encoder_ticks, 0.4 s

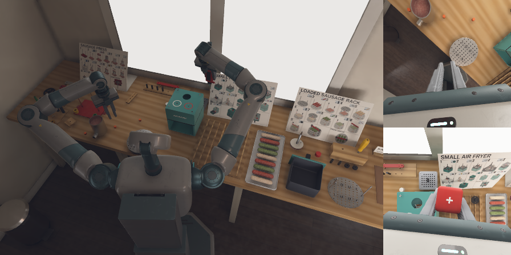R joints 117 33 -96 84 -90 96 -105, 726 -248 386, 33 -16 -93, -45 -90 0, 42. L joints 125 56 -103 117 114 -96 94, 489 305 318, 0 0 -100, 55 -83 0, 21. Torso joints 669. Base. Camera -501 -205 1446, 62 4 -78, 2 -100 -4
3382,2423,952,2999,1029,3135,853,42,3467,2688,881,3381,3346,954,3112,21,669,0,0,2048

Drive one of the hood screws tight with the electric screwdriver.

3361,2351,966,2944,1026,3103,788,32,3468,2689,882,3381,3347,953,3113,21,668,0,0,2048
